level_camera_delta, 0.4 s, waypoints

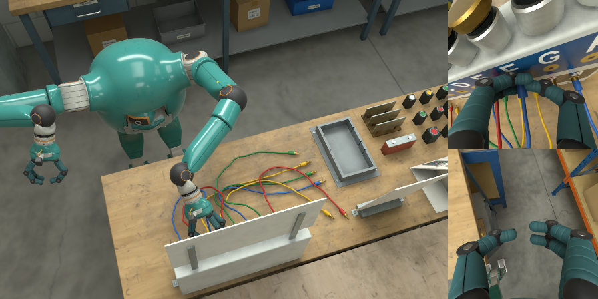R -571 1290 614, -13 82 -56, -98 -18 -4, 18, tips 0 -18 129, 12 17 131, -12 17 130. L -34 1327 435, 38 66 -65, -90 41 -12, 0, tips 0 10 128, 12 6 126, -12 -13 131. Base. Camera 2390, 0 87 50, 100 0 0

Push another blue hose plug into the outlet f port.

R501501498500500500501t500500500i500500500m500500500 L501500499499500500500t500502500i500499500m500499500 B500500500
